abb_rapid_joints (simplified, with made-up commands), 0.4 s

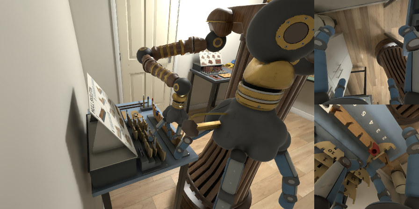R joints 28 78 -107 126 63 -85 11, 480 3 106, 12 0 -99, -1 100 0, 6, tips 0 -13 178, 117 0 177, 0 13 178, -116 0 177. L joints 73 94 -81 116 98 -96 170, 581 410 357, 0 0 -100, 60 -80 0, 195, tips 0 110 179, 110 0 179, 0 -110 179, -110 0 179. Torso joints 392. Base. Camera 812 545 645, -36 -80 -49, -92 39 4
T_ROB_R: MoveAbsJ [27.8,78.1,-106.8,126.2,63.5,-85.0,11.4], v10, fine, tool0;
T_ROB_R: g_MoveTo 6.2;
T_ROB_R: Set_thumb [0.0,-13.1,177.8];
T_ROB_R: Set_index [116.9,0.0,176.6];
T_ROB_R: Set_middle [0.0,12.7,177.9];
T_ROB_R: Set_ring [-115.7,0.0,176.7];
T_ROB_L: MoveAbsJ [73.5,94.1,-80.5,115.5,97.5,-96.5,169.9], v10, fine, tool0;
T_ROB_L: g_MoveTo 195.4;
T_ROB_L: Set_thumb [0.0,109.7,178.8];
T_ROB_L: Set_index [109.8,0.0,178.8];
T_ROB_L: Set_middle [0.0,-109.8,178.8];
T_ROB_L: Set_ring [-109.8,0.0,178.8];
Set_torso [392.5];
Set_base [0.0,0.0,0.0];

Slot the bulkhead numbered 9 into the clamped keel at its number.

T_ROB_R: MoveAbsJ [27.8,78.3,-106.5,126.3,63.7,-85.1,11.4], v10, fine, tool0;
T_ROB_R: g_MoveTo 11.3;
T_ROB_R: Set_thumb [0.0,-15.6,178.8];
T_ROB_R: Set_index [135.9,0.0,165.6];
T_ROB_R: Set_middle [0.0,15.8,178.8];
T_ROB_R: Set_ring [-134.9,0.0,165.8];
Set_base [0.0,0.1,0.0];
